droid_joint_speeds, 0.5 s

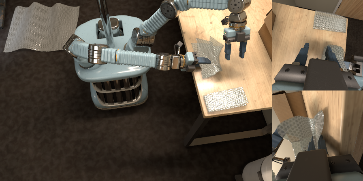R joints -42 59 35 56 6 25 45, 391 466 879, 0 96 -28, 1 -28 -96, 9. L joints 2 6 -42 46 15 89 -44, 430 558 975, 60 0 -80, 0 -100 0, 52. Torso joints 242. Camera 950 89 1930, -40 2 -91, 14 99 -4

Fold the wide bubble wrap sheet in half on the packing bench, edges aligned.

[0.00, 0.00, 0.00, 0.00, 0.00, 0.00, 0.00, 0.94, -0.39, -0.21, 0.23, 0.26, -0.54, -0.10, 0.38, 0.05, 0.000]
